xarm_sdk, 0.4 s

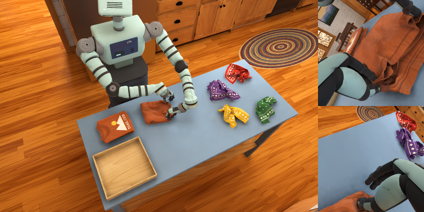R 403 179 873, 1 -11 -99, -6 99 -11, 26, tips 12 20 104, 18 59 105, 4 59 105. L 542 131 872, 9 -19 -98, 41 90 -14, 0, tips 12 -34 103, 18 -46 105, 3 -45 104. Base. Camera 1167 -294 2098, -50 27 -82, 43 90 3
right.set_servo_cartesian([403.1, 179.5, 873.1, -173.7, 0.1, -176.8])
right.set_gripper_position(277)
right.move_thumb(12.3, 19.9, 104.3)
right.move_index(17.7, 58.7, 105.3)
right.move_middle(3.8, 58.8, 105.0)
left.set_servo_cartesian([541.8, 130.7, 872.3, -172.1, 9.0, 156.9])
left.set_gripper_position(0)
left.move_thumb(12.3, -34.4, 103.5)
left.move_index(17.7, -45.9, 105.2)
left.move_middle(3.4, -44.9, 104.3)
base.move(0.0, 0.0, 0.0)

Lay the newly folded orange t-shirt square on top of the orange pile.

right.set_servo_cartesian([405.8, 176.4, 884.9, -173.0, -0.1, -173.0])
right.set_gripper_position(336)
right.move_thumb(12.2, 16.3, 104.3)
right.move_index(17.7, 62.3, 105.3)
right.move_middle(3.8, 62.3, 105.1)
left.move_thumb(13.5, -41.9, 100.7)
left.move_index(17.1, -39.0, 102.5)
left.move_middle(3.6, -43.5, 103.8)
base.move(0.1, 0.0, 0.0)
